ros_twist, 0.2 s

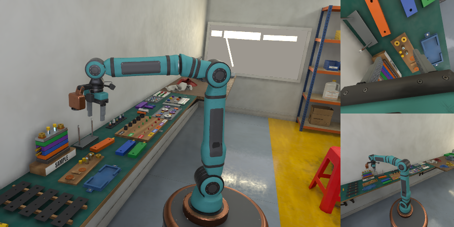R 649 35 1012, 3 -1 -100, -79 61 -3, 72. Base. Camera 435 1218 1442, -11 -94 -32, -99 9 6

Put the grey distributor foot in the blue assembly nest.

twist: {linear: {x: 0.130, y: -0.243, z: -0.051}, angular: {x: -0.02, y: -0.03, z: 0.43}}
gripper: {position: 0.072}
cmd_vel: {linear: {x: 0.000, y: 0.000}, angular: {z: 0.00}}
